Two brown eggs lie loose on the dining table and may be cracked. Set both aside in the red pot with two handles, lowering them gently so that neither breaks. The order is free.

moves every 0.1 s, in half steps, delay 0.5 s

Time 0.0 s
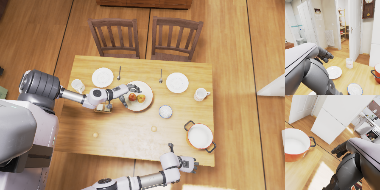C570 R547796257500600500600500490096t515488623i526605624m505606625r484606622l460602603e455713226 L474772344554582481435527429096t515512623i526395624m505394625r484394622l460398603e356717346

hold
B499502499
B497506495
B495511489
B492517484
B489524479
B487530474
B485534469
B483540464
B480545460
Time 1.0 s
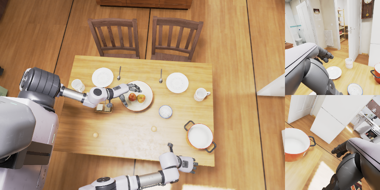C570 R545796257500600500599500488096t515488623i526605624m505606625r484606622l460602603e452713229 L475772345554582480433527431096t515512623i526395624m505394625r484394622l460398603e357717352

B479549456
B477553452
B476557449
B475561446
B474564443
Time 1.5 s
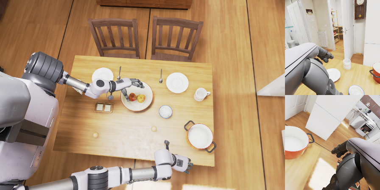C570 R538796259500600500597500476096t515488623i526605624m505606625r484606622l460602603e442713242 L479772355551582474425527439096t515512623i526395624m505394625r484394622l460398603e362717375

B473565441
B472568439
B472568440
B471570438
B472569438
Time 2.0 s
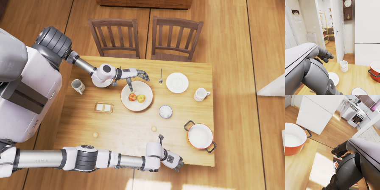C570 R526796264500600500591500458096t515488623i526605624m505606625r484606622l460602603e429713265 L487772369545582465415527454096t515512623i526395624m505394625r484394622l460398603e375717410

B471571436
B472570438
B472569439
B473565443
B473563443
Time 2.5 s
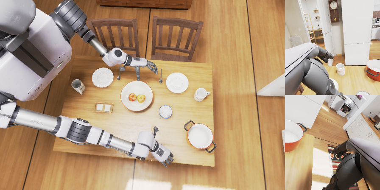C570 R514796271500600500579500439096t515488623i526605624m505606625r484606622l460602603e420713294 L499772383536582456407527475096t515512623i526395624m505394625r484394622l460398603e400717448

B475560446
B476557449
B478553453
B479549456
B481545459
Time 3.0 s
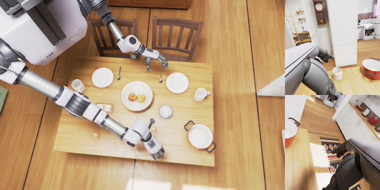C570 R505796282500600500564500423096t515488623i526605624m505606625r484606622l460602603e417713324 L514772394525582449404527496096t515512623i526395624m505394625r484394622l460398603e432717479

B482540464
B485534469
B487529474
B489523479
B492518484
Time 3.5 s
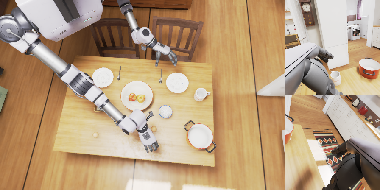C570 R499796290500600500550500413096t515488623i526605624m505606625r484606622l460602603e420713347 L527772399516582445404527512096t515512623i526395624m505394625r484394622l460398603e461717498

B495512489
B497506495
hold
hold
hold
